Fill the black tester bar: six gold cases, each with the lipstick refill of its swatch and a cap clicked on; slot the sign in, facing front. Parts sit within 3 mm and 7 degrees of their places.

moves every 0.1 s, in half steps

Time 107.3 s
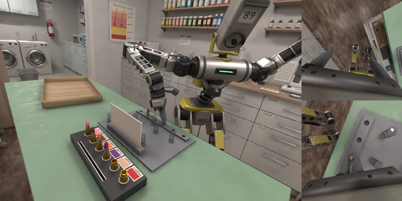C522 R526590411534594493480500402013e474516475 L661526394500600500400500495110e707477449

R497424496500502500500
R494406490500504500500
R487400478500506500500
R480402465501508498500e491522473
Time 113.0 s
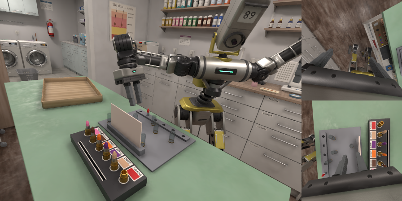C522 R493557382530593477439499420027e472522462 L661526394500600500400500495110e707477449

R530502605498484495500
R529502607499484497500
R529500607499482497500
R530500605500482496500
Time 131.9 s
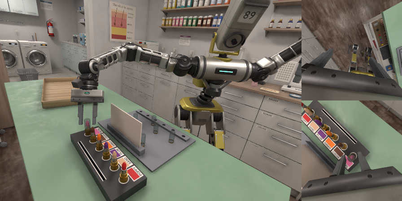C522 R447580376506591458401500486036e473518464 L661526394500600500400500495110e707477449

R500466500
R504438504e501496512
R511418510
R525412522
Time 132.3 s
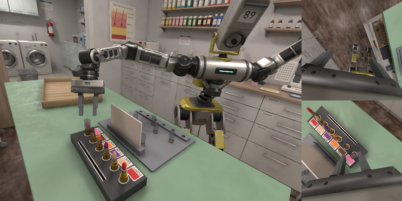C522 R448568377506591458401500486036e473517466 L661526394500600500400500495110e707477449

R543420535
R558436549
R569460559
R577480565
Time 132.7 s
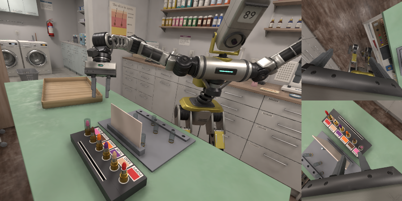C522 R459555387506591458401500486036e477508479 L661526394500600500400500495110e707477449

R579494569
R579502569
R578508568
R577522565
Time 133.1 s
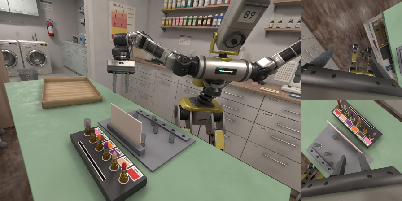C522 R475554402506591458401500486036e486502495 L661526394500600500400500495110e707477449

R572540561500498500500
R560562550
R542582537e519508525
R527586522e503510508
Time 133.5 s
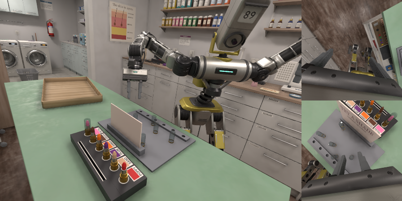C522 R488567413506590458401499485036e494502506 L661526394500600500400500495110e707477449

R513578513
R506560505
R502538501
R500522500
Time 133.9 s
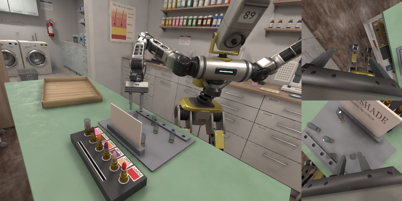C522 R490580414506591458401500485036e492502504 L661526394500600500400500495110e707477449

R499512502
R499506502
R500502500
hold
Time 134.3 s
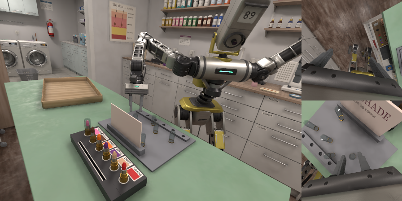C522 R490581414506591458401500485036e492502503 L661526394500600500400500495110e707477449

hold
R499518502
R499534502
R500536500
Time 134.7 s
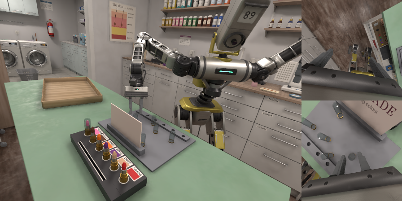C522 R490586415506591458401500485036e490503502 L661526394500600500400500495110e707477449

R500528500
R500518500
R500512500
hold
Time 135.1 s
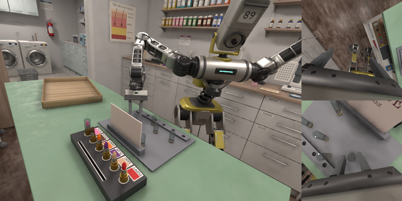C522 R490590414506591458401500485036e489503500 L661526394500600500400500495110e707477449

hold
hold
R499500502500500500464
hold
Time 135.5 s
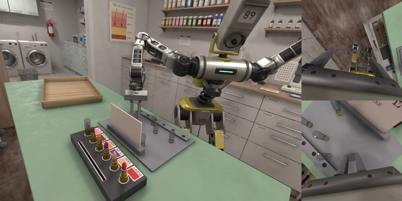C522 R490590415506591458401500485021e489503500 L661526394500600500400500495110e707477449

R500500500
hold
R500488500
R500464500
R499438497e520498523
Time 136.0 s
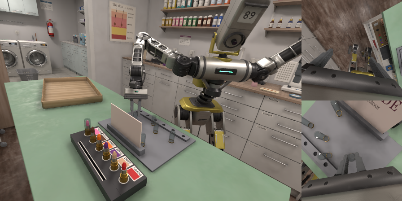C522 R489586415506591458401500485021e490502501 L661526394500600500400500495110e707477449

R496416494e521498524
R489404486503500499500e512498513
R483402476
R475410461503500499500
